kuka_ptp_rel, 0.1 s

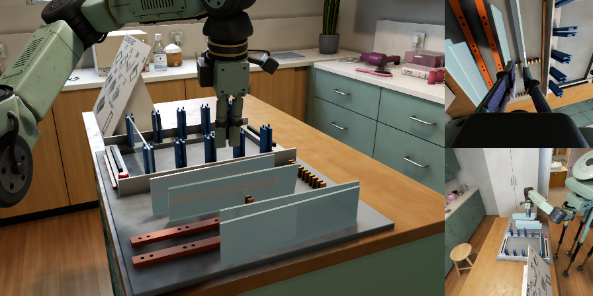R joints -44 117 69 116 63 103 -49, 595 -111 162, 9 16 -98, 47 86 19, 15. Torso joints 618. Base. Camera 149 -623 405, 60 71 -37, 75 -66 -3

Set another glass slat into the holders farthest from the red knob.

PTP_REL {A1 1.46, A2 -0.37, A3 1.91, A4 0.47, A5 0.86, A6 -1.11, A7 -3.14}
